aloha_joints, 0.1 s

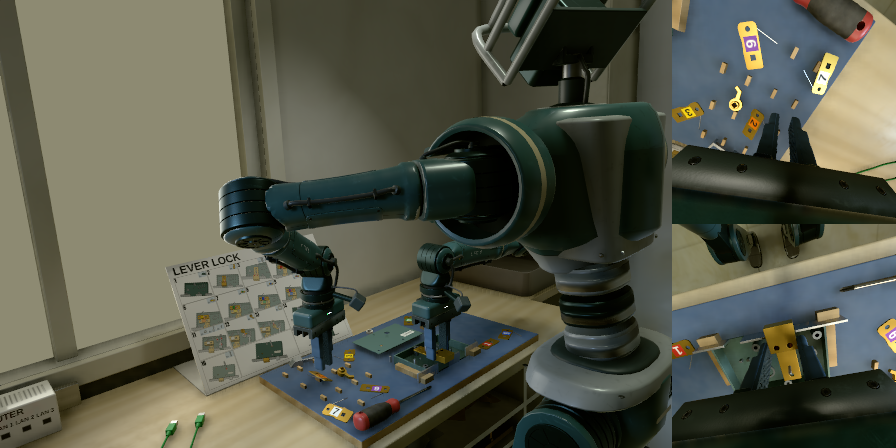R joints 49 15 -86 106 -130 93 88, 305 12 58, 0 0 -100, -1 100 0, 34. L joints 88 55 -118 110 -102 62 -107, 397 257 93, 0 -1 -100, -26 97 -1, 15. Torso joints 487. Base. Camera -350 806 550, 76 -62 -19, -64 -77 -7
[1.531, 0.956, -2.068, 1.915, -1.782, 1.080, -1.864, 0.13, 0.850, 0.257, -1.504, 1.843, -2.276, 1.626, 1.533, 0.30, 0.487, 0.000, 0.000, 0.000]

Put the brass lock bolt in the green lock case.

[1.531, 0.956, -2.068, 1.915, -1.783, 1.080, -1.864, 0.13, 0.847, 0.257, -1.506, 1.836, -2.277, 1.621, 1.530, 0.23, 0.487, 0.000, 0.000, 0.000]
